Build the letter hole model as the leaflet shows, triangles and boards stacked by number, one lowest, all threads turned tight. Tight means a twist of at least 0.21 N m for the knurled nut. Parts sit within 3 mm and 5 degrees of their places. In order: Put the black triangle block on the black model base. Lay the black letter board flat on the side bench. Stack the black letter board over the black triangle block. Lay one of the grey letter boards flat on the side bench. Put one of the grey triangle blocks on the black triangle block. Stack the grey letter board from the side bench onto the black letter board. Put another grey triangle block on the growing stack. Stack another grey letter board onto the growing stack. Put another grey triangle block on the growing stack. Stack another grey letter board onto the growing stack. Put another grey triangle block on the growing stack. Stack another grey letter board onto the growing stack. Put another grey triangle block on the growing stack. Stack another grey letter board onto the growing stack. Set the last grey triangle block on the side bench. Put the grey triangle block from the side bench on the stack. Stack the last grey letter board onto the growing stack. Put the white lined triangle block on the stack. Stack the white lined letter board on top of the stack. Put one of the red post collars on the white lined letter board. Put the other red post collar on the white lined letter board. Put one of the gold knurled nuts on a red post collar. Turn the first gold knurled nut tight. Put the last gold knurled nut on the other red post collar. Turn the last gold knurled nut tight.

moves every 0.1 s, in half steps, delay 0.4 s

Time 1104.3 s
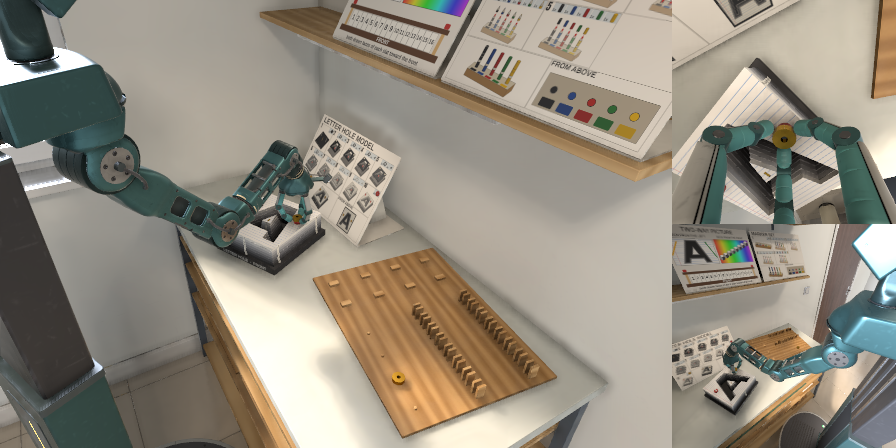C533 R468688550500600501465501406033t500475651i521512651m479512652e426649481

R500500500500440500500
R500502500500424500500
R500500500500416500500
R503500500500412500500
R503500500500414500500
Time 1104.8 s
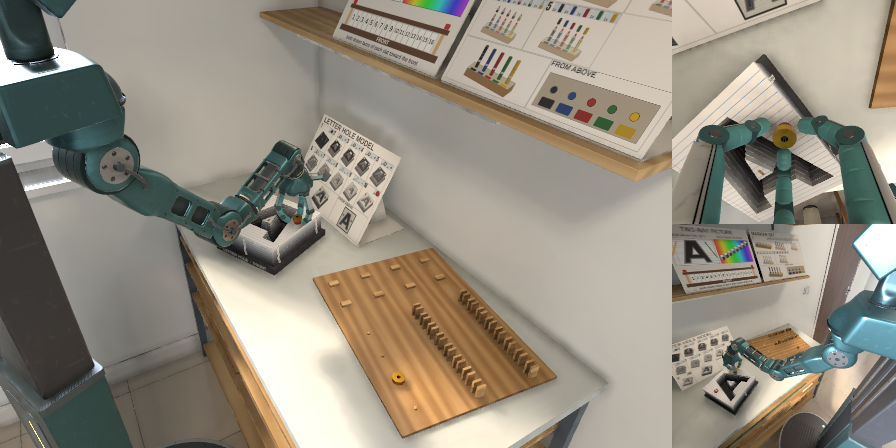C533 R468688550500600500482500402040t500472652i524514652m475514653e427649481

R500500500500414500500
R500498500500418500500
R500498500500426500500
R500498500499444501500
R500500500499472501500
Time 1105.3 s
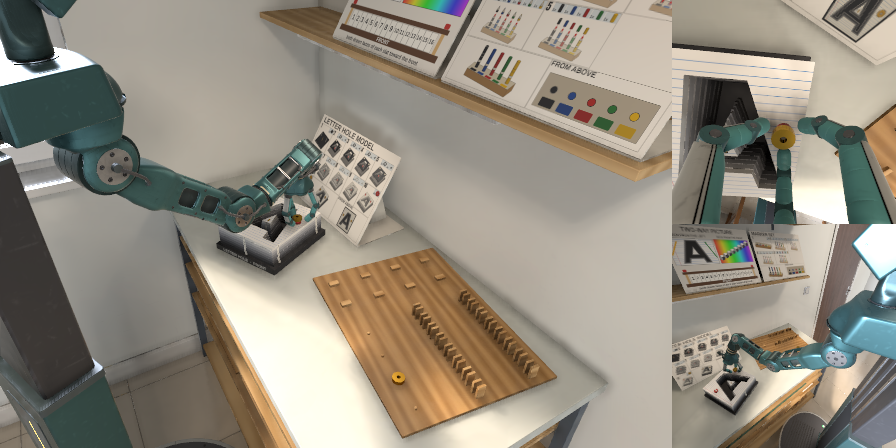C533 R468688550500600500557500418040t500472652i524514652m475514653e436641485

hold
R500500500
hold
Rt500505500i496498500m505497500
hold
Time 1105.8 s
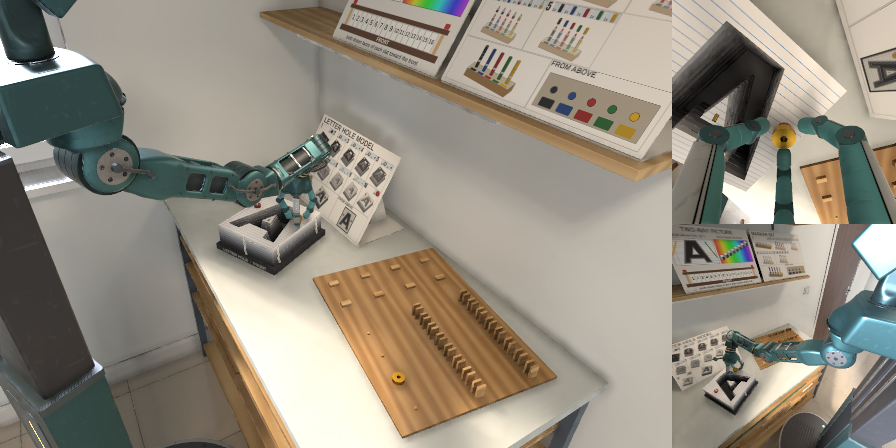C533 R468688550500600500589500454040t500472652i524514652m475514653e442628492

Rt500505500i496497500m505497500
Rt500505500i496497500m505497500
Rt500505500i496497500m505497500
Rt500505500i496497500m505497500
Rt500501499i499499499m502499499
Rt500512494i485491492m516491491
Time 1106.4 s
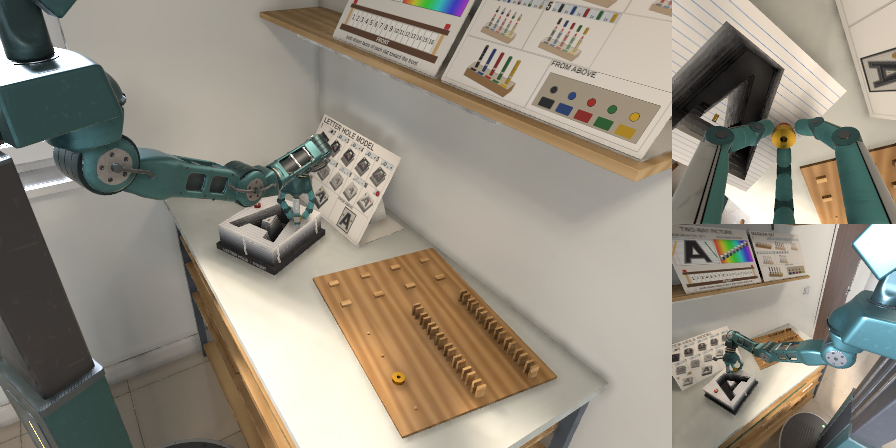C533 R468688550500600500589500454028t500478652i519511653m481511653e442628492

Rt500525486i470483479m531482478
Rt500533478i461478466m540477465
R500498500501512499500i462478467
R501498501501538499500t500532479
R501498501500564500500t500531480
R503498500500578500500
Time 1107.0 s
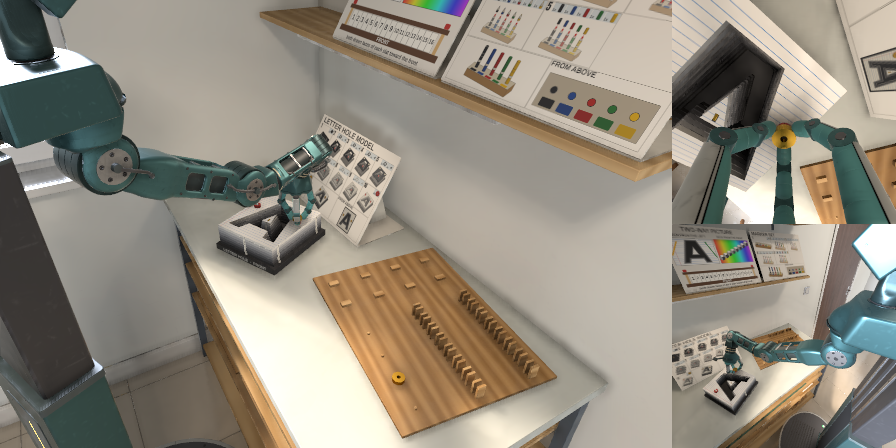C533 R468688550500600499589500454022t500481652i516510652m483510652e442628492

R500498500501586499500
R500498500501588499500
R500498500501588501500
R500498500501588501500
R500498500500584500500
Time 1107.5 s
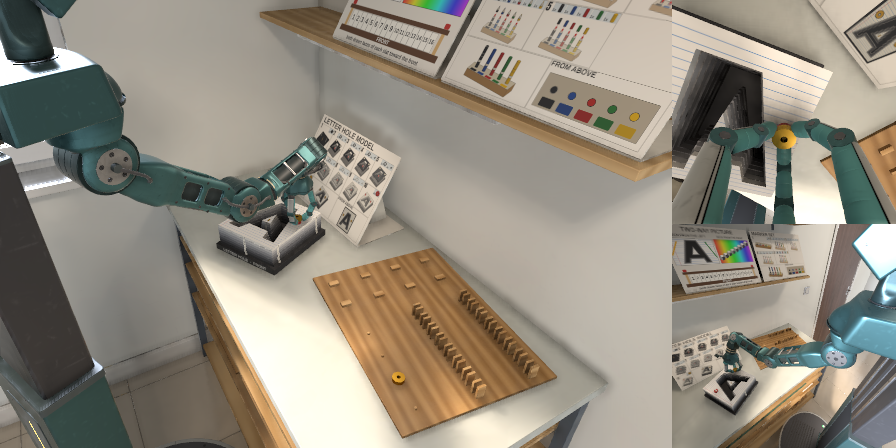C533 R468688550500600499564500423021t500482651i516509651m484509652e438638487

R500498500499576499500
R500498500501558499500
R500498500501530499500
hold
hold
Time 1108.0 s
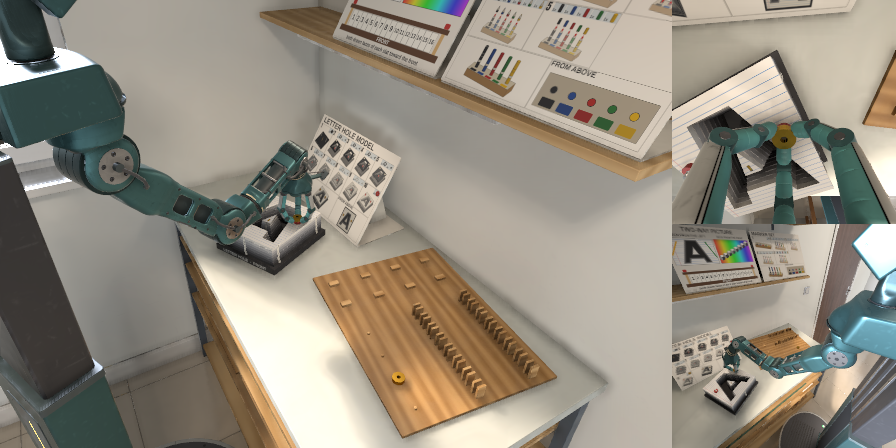C533 R468688550499600500491500400020t500482651i516509651m484509652e429648481

Rt500525485i468482476m533481475
R500498500500506500500t500510495i486492493m514492493
Rt500499500i500500501m500500501
Rt500499500i501500500m499500500
Rt500499499i501501499m499500499
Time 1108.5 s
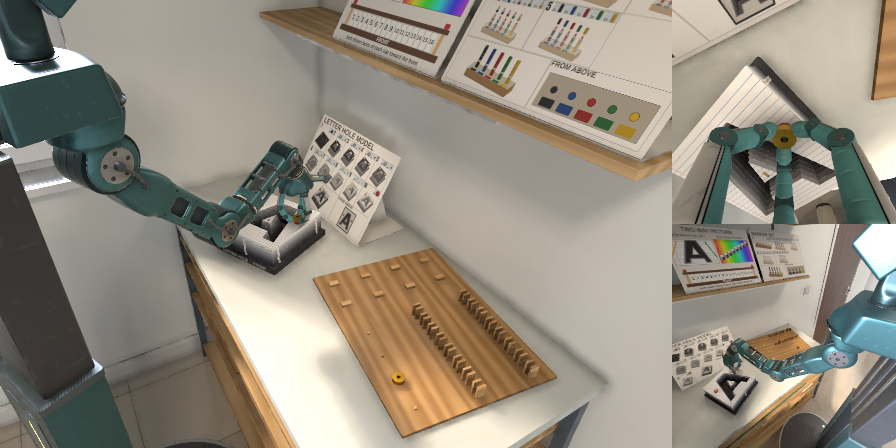C533 R468688550500600500467500406021t500482651i516509651m484509652e426649481

Rt500499500i501501499m499500499
Rt500495500i504502499m496502499
Rt500492501i506504500m494503499
Rt500494501
Ri503502501m497502500
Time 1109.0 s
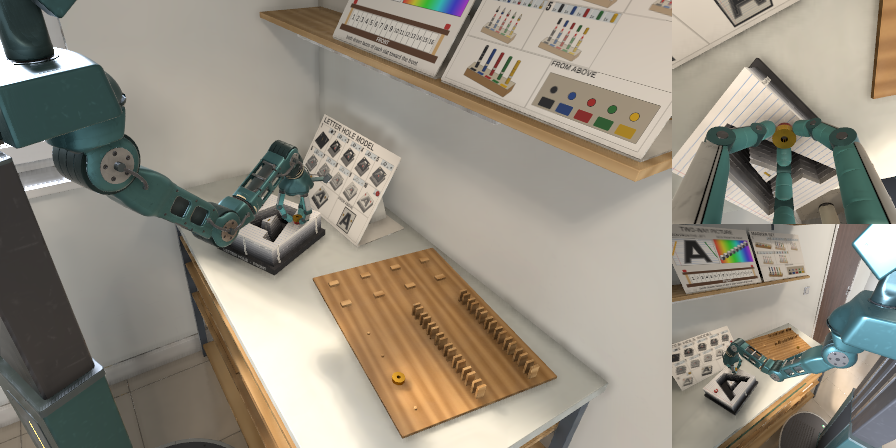C533 R468688550500600500465500406027t500479651i518511652m481511653e426649481

R500500500500496500500
R500500500500476500500
R500500500500450500500
R501500499500430500500
R501502499499418501500
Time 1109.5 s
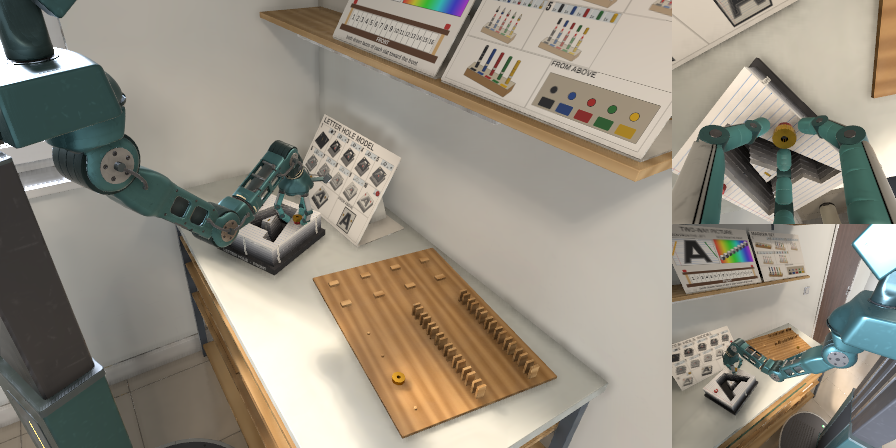C533 R468688550500600500465501406040t500472652i524514652m475514652e426649481

R501500499500414500500
R501500501500414500500
R501500501500414500500
R500498500500414500500
R500498500501422501500
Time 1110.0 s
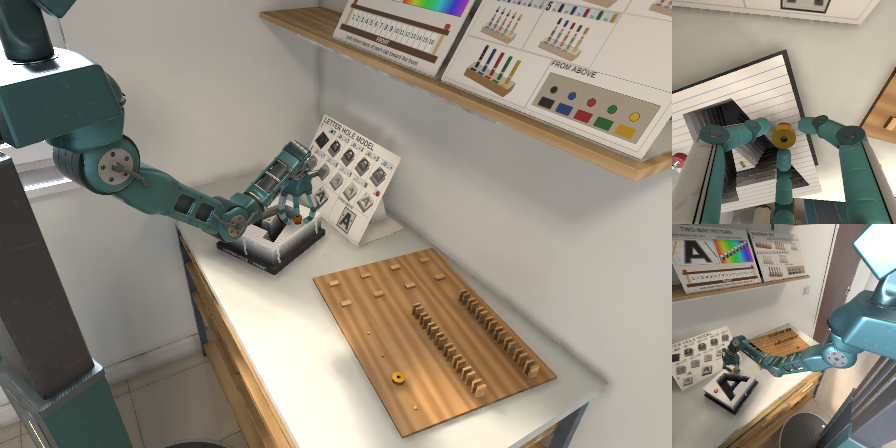C533 R468688550500600500520500402040t500472652i524514652m475514652e431646482

R501498501501434501500
R500500500500460500500
R500500500500484500500
hold
hold
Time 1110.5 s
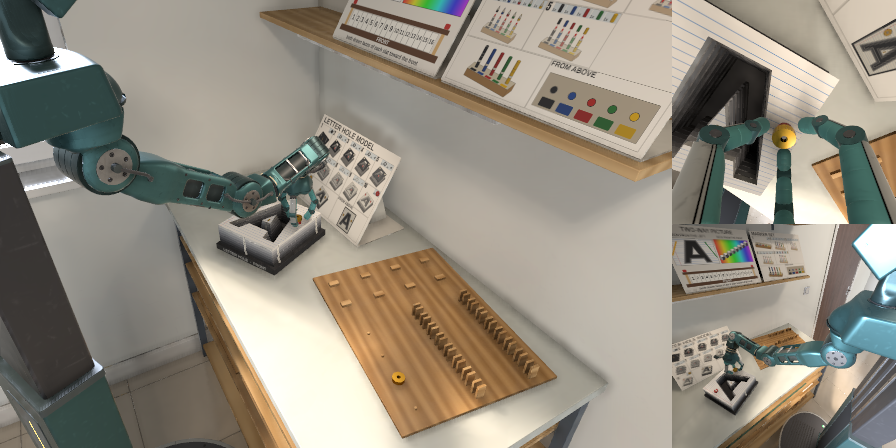C533 R468688550500600500585501448040t500472652i524514652m475514652e441631490

Rt500502500i498499500m501499500
R500500500t500505500i496497500m504498500
Rt500505500
Rt500505500i496497500m504498500
Rt500505500i496497500m504498500
Rt500505500i496497500m504498500
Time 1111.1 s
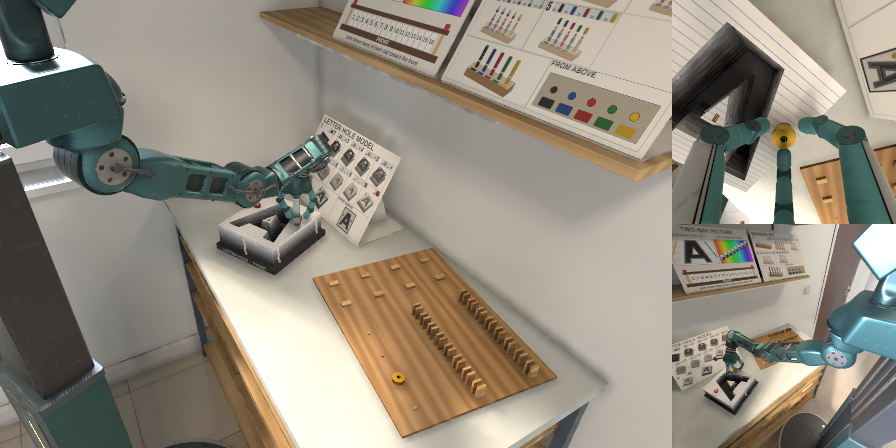C533 R468688550499600500589501454040t500472652i524514653m475514652e442629491

Rt500503500i495497500m504498500
Rt500499500i499500500m504498501
Rt500512494i486492492m513492493
Rt500525487i471483480m528484481
R500500500500502500500t500529483i467481474m532482475
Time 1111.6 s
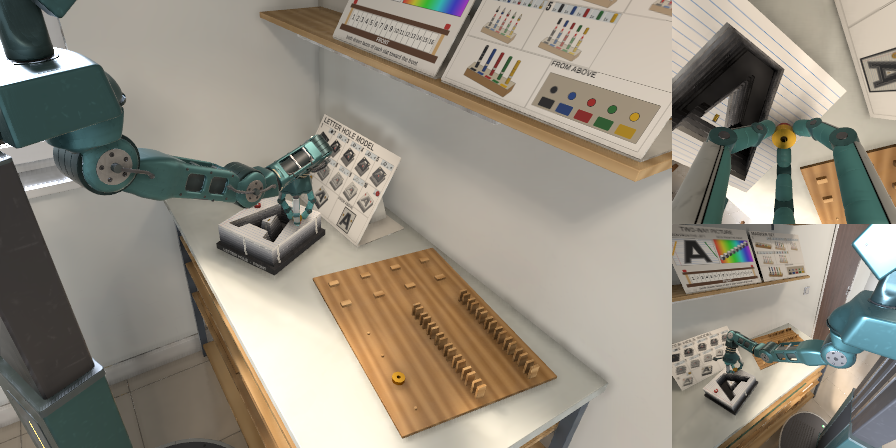C533 R468688550500600500589501454026t500480653i518511653m481511652e442629491

R500500500500524500500
R500498500500550500500t500530481i465479471m534480472
R501498499500570500500i465480472m534480473
R501498499500582500500t500529482
R501498499500588500500t500532479i462478468m536479469
R500500497500590500500m538478468
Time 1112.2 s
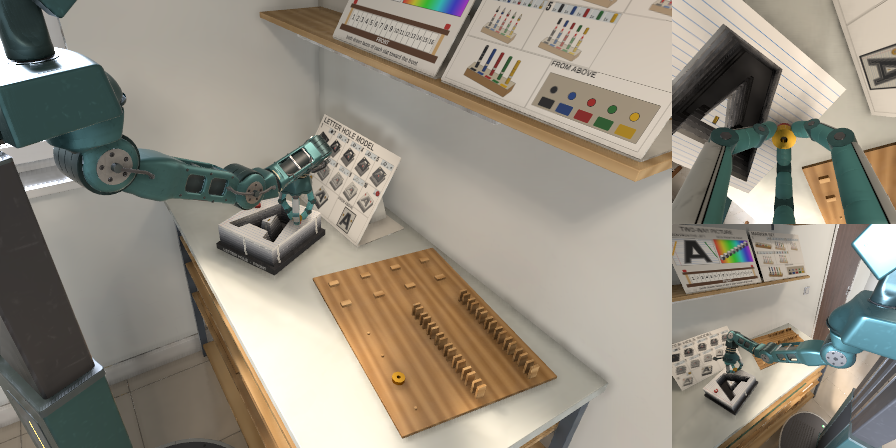C533 R468688550499600500585500447021t500482652i516509652m483510652e441631490

R500500494500588500500t500528482i462478467m539477466
R499500496500588500500
R500500494499582499500
R497500500500570500500t500523485
R496500498500544500500t500518487i461478466m541477466
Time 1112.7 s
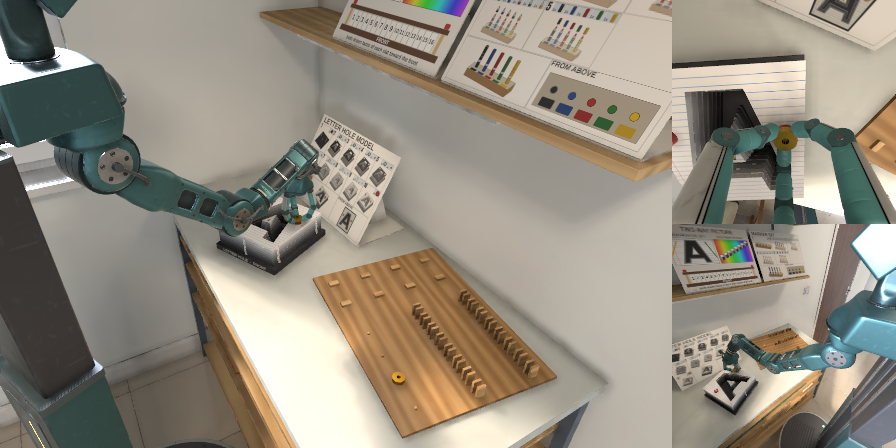C533 R468688551499600500529500404020t500485651i516509652m482511652e433644483

Rt500515490i460479466m542477464
Rt500511493i460479466m539479467
Rt500512493i470483473m528484476
Rt500512492
Rt500487510i503502504m495503505
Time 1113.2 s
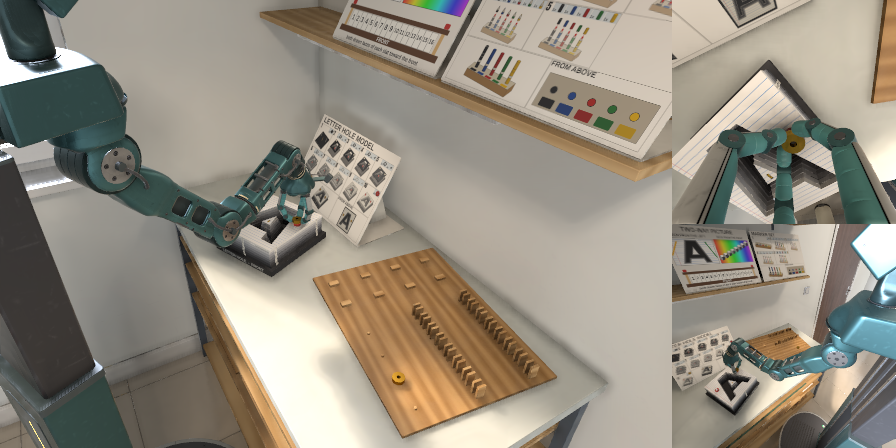C533 R469688551500600501466501406013t500496646i517510652m482510651e427649481

Rt500488510i503501504m497502505
Rt500489509i501501503m498501504
Rt500498504i499499502m502499502
Rt500504500i498499501m504498500
Rt500505500i497498501m505497500
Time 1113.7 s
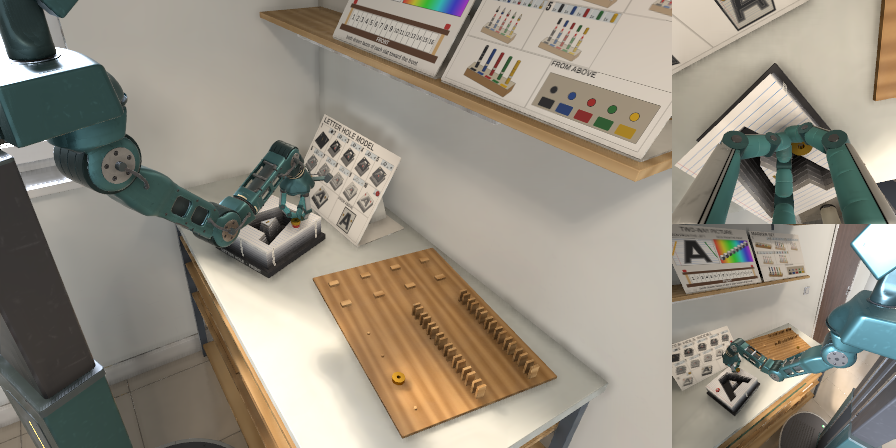C533 R469688551501600502465502406000t500500644i509505649m491505649e427649481

R493498493t500504500i496498500m506497499
R493490493t500503499i496498499
Rt500505498i494496497m507496496
R495496494t500505497m507496496
hold
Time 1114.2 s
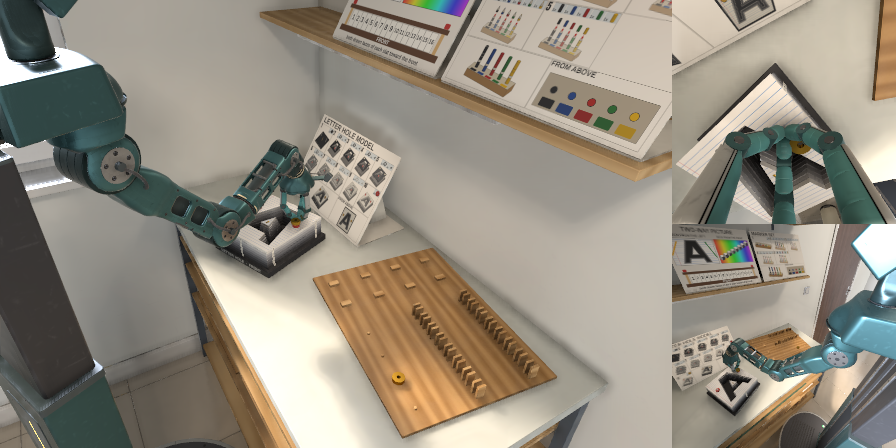C533 R469687551501600502465502406002t500493653i508505653m490506653e427649481

hold
hold
R500500500500500500500
hold
R499500499t500505498i495497497
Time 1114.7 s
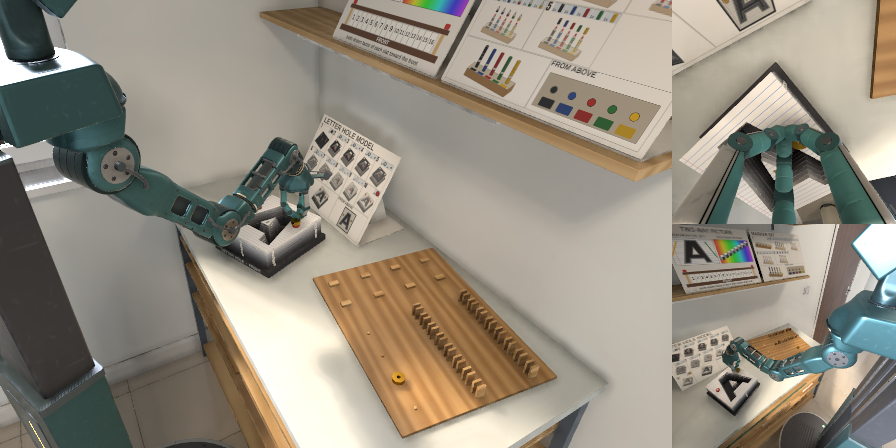C533 R469685551501600502465502406000t500493653i507504653m493504653e427649482

hold
hold
R499490499
R499482499t500504498
R500486500i496497497
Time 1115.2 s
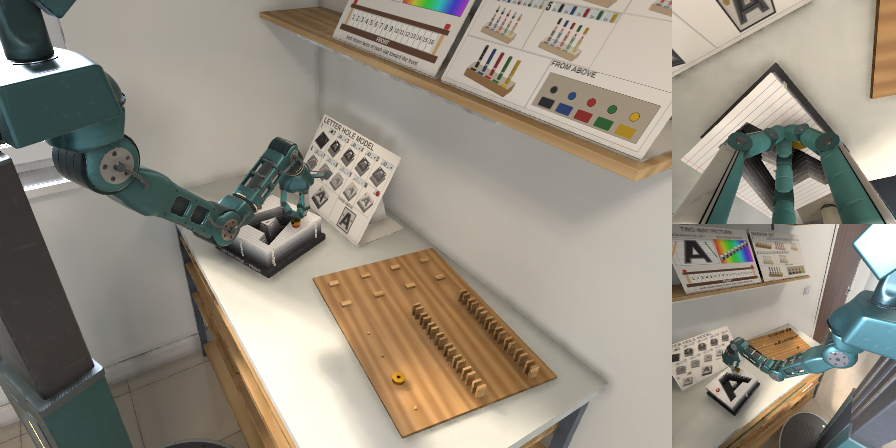C533 R469685551501600502464502407000t500493653i507504653m493504653e427649482

R500494500
hold
Rm505497497
hold
R500490500t500497499i501501499m499500498
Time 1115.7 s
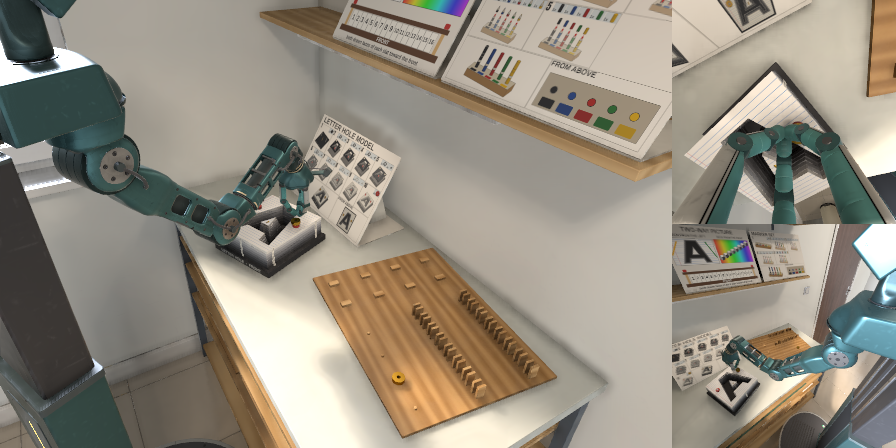C533 R469683551501600502465502407000t500493653i507504653m493504653e427648482

R500482497t500486499i511506500m489506499
R498484489t500479499i517510500m483510499
R495492480t500482500i516509501m484509501
R494496476
R494496476
R496496484
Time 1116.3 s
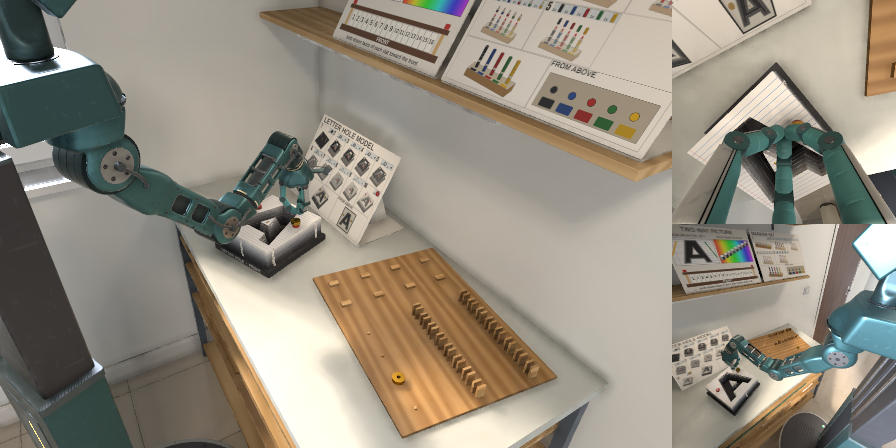C533 R469681551501600502465502406006t500489652i510505652m491505652e427648483

Rt500501501i500500499
Rt500501500
hold
R499500501500498500500
R500504500500486500500
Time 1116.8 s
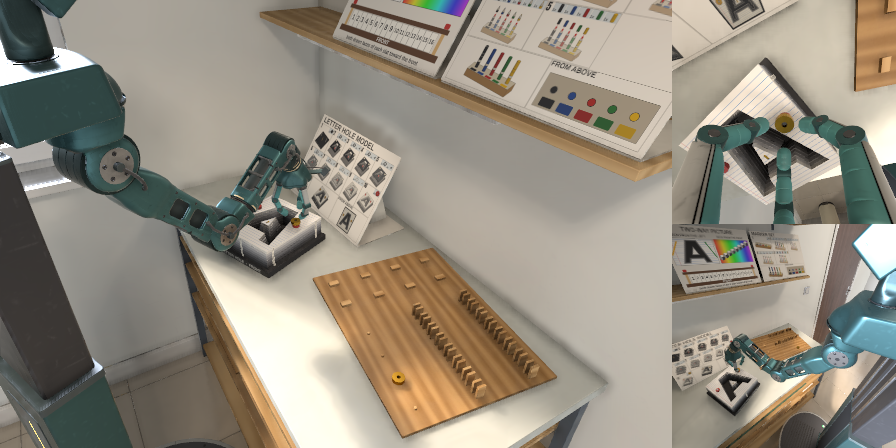C533 R467679545501600502465502407041t500471652i525515653m475514653e426651479

R500508500500474500500
R501510501500468500500
R501510501500466500500
R500508500500466500500
R500508500501468499500
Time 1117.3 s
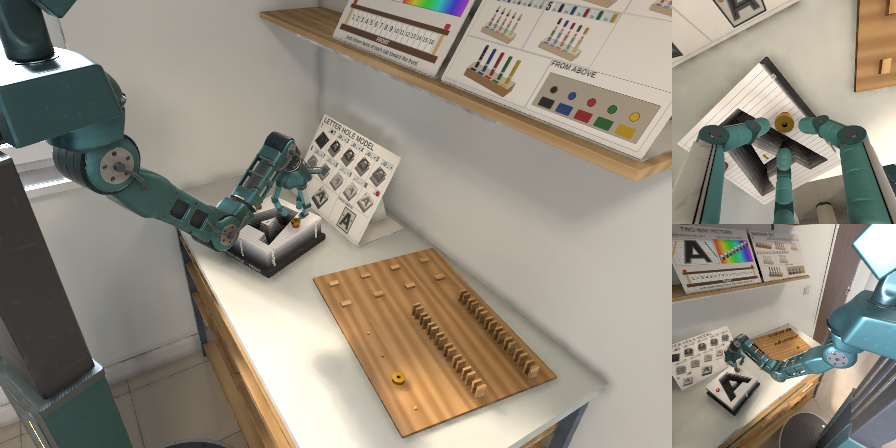C533 R467680545501600502471502404040t500472652i525514652m475514653e427651479

R500508500501468499500
R500510500500468500500
R500510500500466500500
R501510501500470500500
R500512500500482500500
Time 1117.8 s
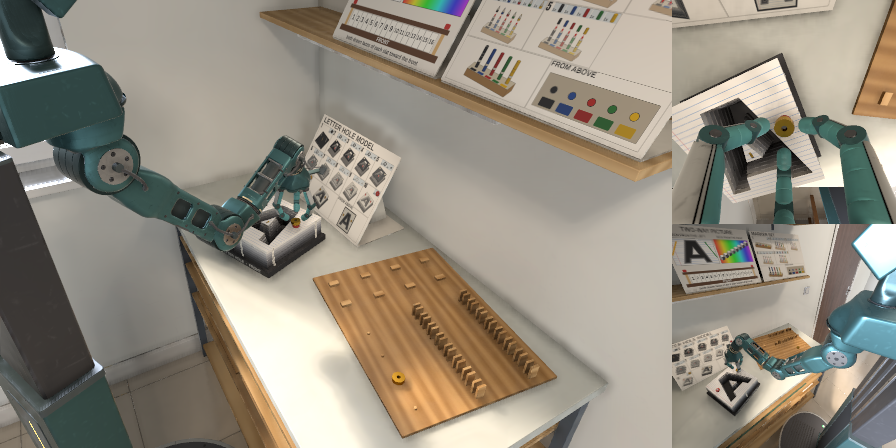C533 R467682546501600502499502400040t500472652i525514652m475514653e429650479

R500516500500494500500
R499518499
R500516500
R500510500
hold
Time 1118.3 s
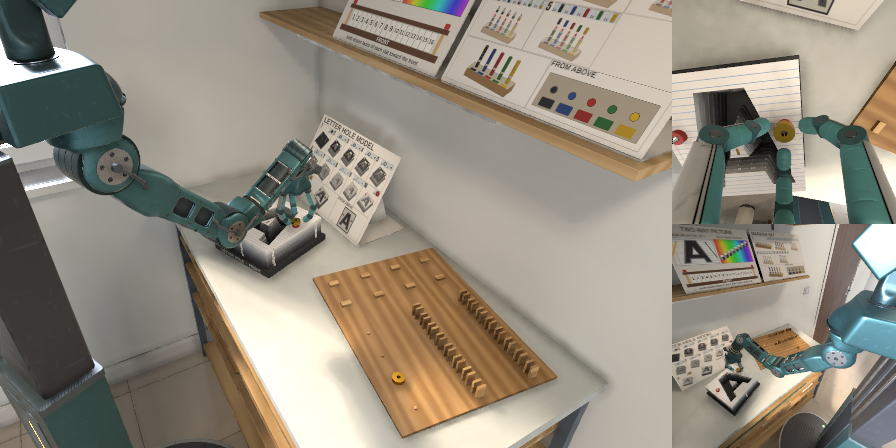C533 R467685546501600502525502403040t500472652i525514652m475514653e431648479

hold
hold
Rt500505500i497498500m505497499
Rm505497499
Rt500505500i497498500m505497500
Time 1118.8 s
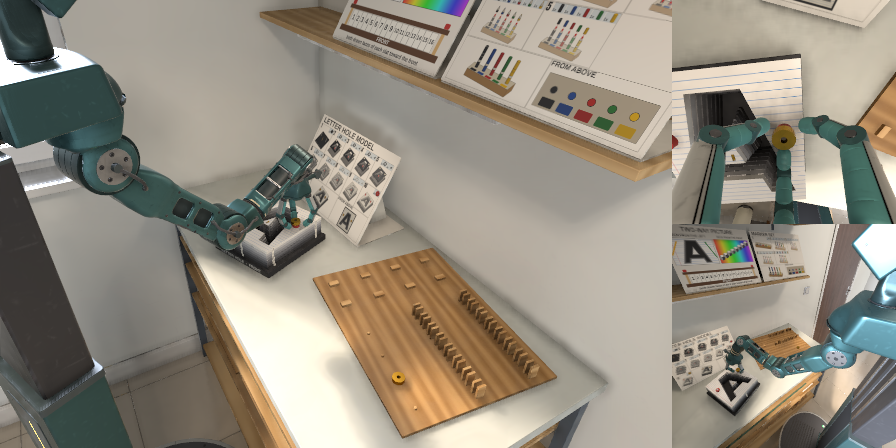C533 R467688546501600502525502403040t500472652i525514652m475514653e431649479

Rt500505500i497498500m504498500
Rt500505500i497498500m504498500
Rt500505500i497498500m504498500
Rt500499500i497498500m499500500
Rt500499500i497498501
Ri497498500
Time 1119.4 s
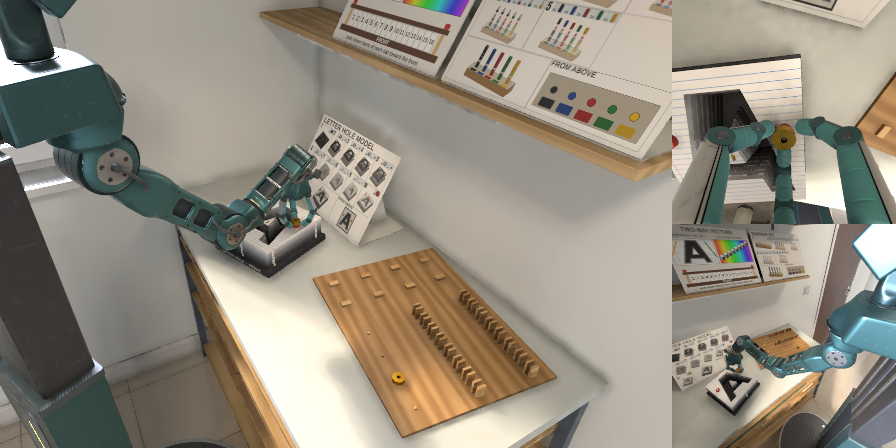C533 R467688546501600502525502403028t500480652i520512652m481511653e431649479

Ri496498500
Rt500506498i493496497m507496497
Rt500515493i483490490m518490491
Rt500519491i478487486m523487487
Rt500521489i475485483m525485484
R500498500500514500500t500523487i472484479m529484480
R500498500500540500500
R499498499500560500500t500526485i469482476m532482477
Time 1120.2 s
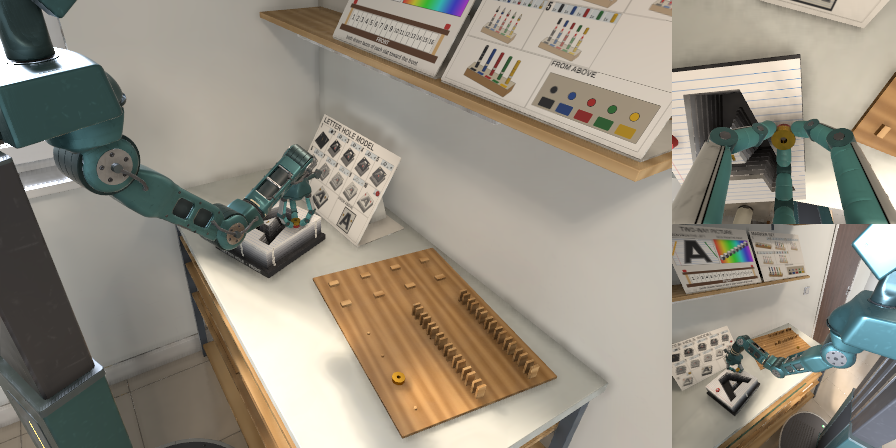C533 R467688546501600502525502403022t500481652i516509652m482510652e431649479

R497498500501568501500t500529482i466480472m535480473
R496498501501554501500t500532479i465480469m539478467
R497498503500528500500
Rm539478468
hold
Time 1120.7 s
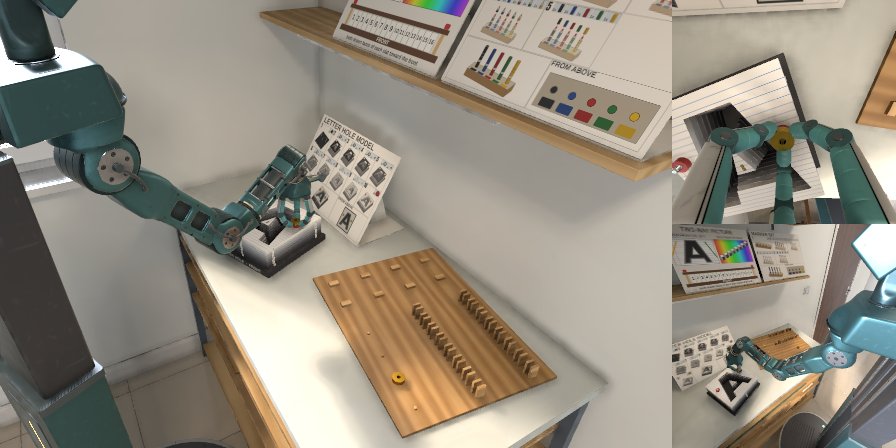C533 R468688545501600502494502400021t500481652i514508651m481511652e428651478

hold
Rt500517491i479488487m522487487
Rt500501500i499500500m501500500
Rt500499500i501500500m499500500
Rt500498500m499501500
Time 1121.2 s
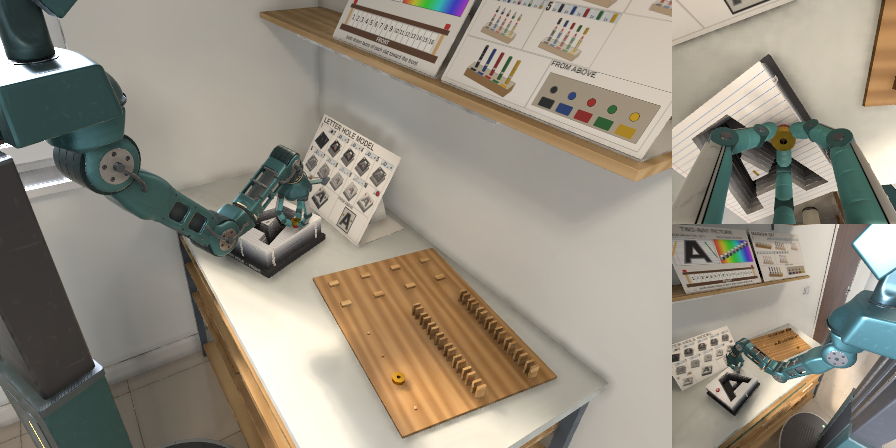C533 R468688546501600502477502403020t500482651i514508651m482510651e426652477

Rt500498499i500500499m499501499
Rt500498499i500500499m498501499
Rt500494500i506503500m495503500
Rt500494501i507504500
Rm498501501
Ri503502501
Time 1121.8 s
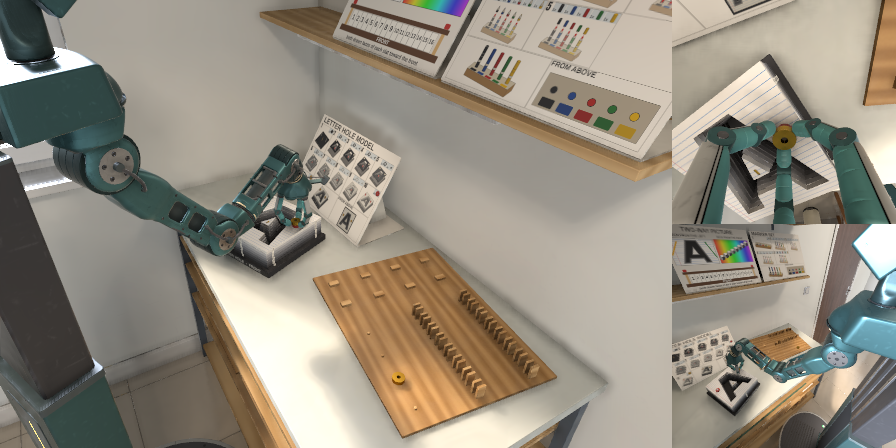C533 R468688546501600502476502403027t500479651i518510652m480512652e426652477

Ri500500501
Rt500499500
R500494500
R500486500
R500474500
R500462500
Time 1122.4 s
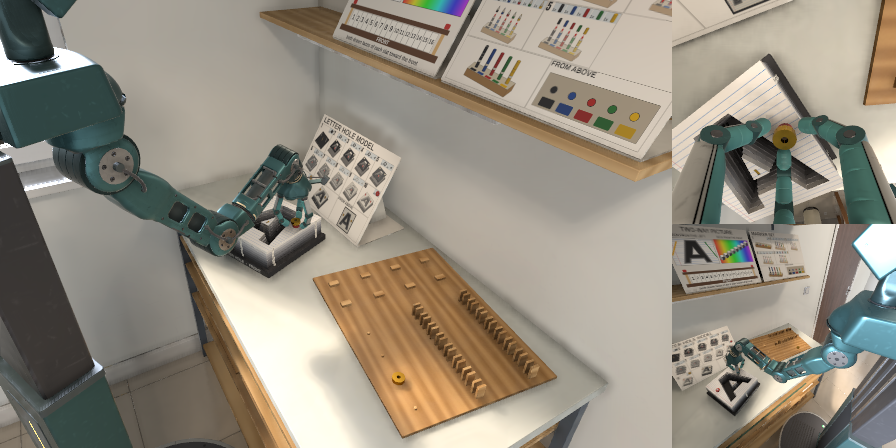C533 R467688546501600502476502403038t500473652i524514653m476514652e426652477

R500456500
R500452500
R500464500
R500482500
hold
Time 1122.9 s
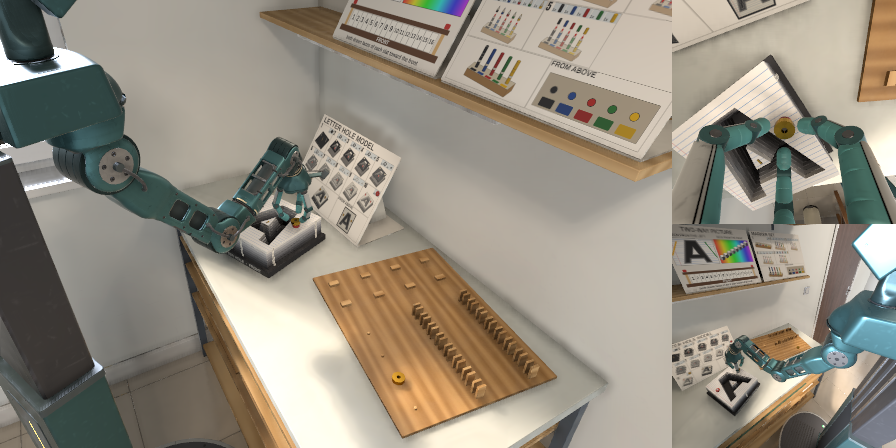C533 R467680546501600502476502403038t500472652i524514653m476514652e427651479

hold
B500500499
B500500490
B500500472
R501500499 B500500454
B500500443
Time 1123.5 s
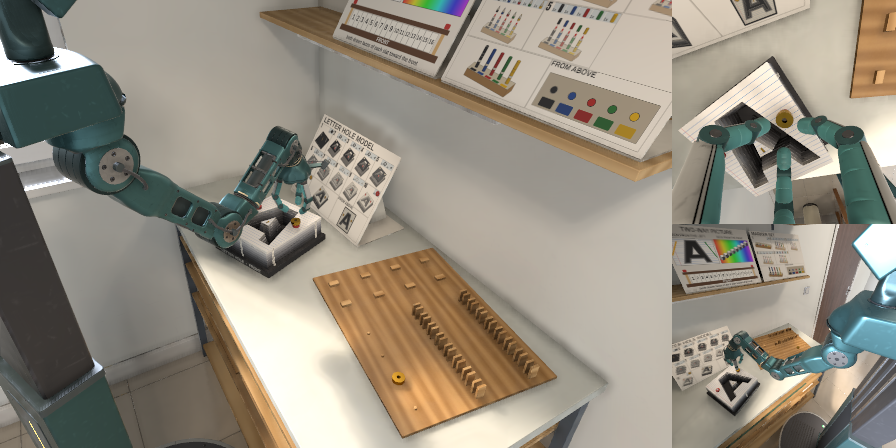C533 R467676546501600502476502403038t500472652i524514653m476514652e428649480

R504500496 B500500441
B500500448
B500500461
R498500503 B500500480
R497500505
